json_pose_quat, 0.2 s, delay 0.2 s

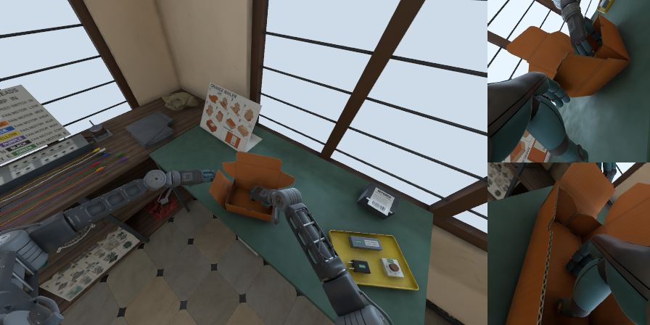R 579 124 18, 20 -1 -98, 15 99 2, 51, tips 14 17 124, 20 83 125, 4 82 125, -13 83 121. L 533 394 80, 56 -2 -83, -47 82 -33, 82, tips 15 2 124, 21 -95 126, 4 -95 125, -12 -96 122. Base. Camera 230 35 725, 58 29 -76, 45 -89 0
{"right": {"position": [0.579, 0.124, 0.018], "rotation": [0.100, 0.076, 0.992, 0.003], "gripper": 0.051, "thumb": [0.014, 0.017, 0.124], "index": [0.020, 0.083, 0.125], "middle": [0.004, 0.082, 0.125], "ring": [-0.013, 0.083, 0.121]}, "left": {"position": [0.533, 0.394, 0.080], "rotation": [0.278, -0.284, 0.912, -0.096], "gripper": 0.082, "thumb": [0.015, 0.002, 0.124], "index": [0.021, -0.095, 0.126], "middle": [0.004, -0.095, 0.125], "ring": [-0.012, -0.096, 0.122]}, "base": [0.000, 0.000, 0.000]}

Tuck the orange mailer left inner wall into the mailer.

{"right": {"position": [0.576, 0.119, 0.004], "rotation": [0.096, 0.075, 0.992, -0.002], "gripper": 0.055, "thumb": [0.015, 0.012, 0.125], "index": [0.021, 0.081, 0.125], "middle": [0.004, 0.083, 0.125], "ring": [-0.013, 0.084, 0.121]}, "left": {"position": [0.550, 0.338, 0.104], "rotation": [0.348, -0.246, 0.885, -0.186], "index": [0.021, -0.095, 0.125], "middle": [0.003, -0.095, 0.125]}}
